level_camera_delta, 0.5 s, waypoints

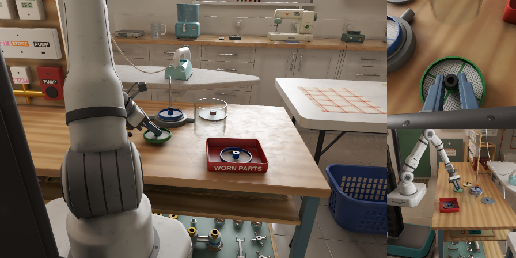R -119 395 824, 64 70 30, 42 1 -91, 19. Base. Camera 431, 1 43 90, 100 -2 0

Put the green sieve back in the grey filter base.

R506373527500500500482 B500500500
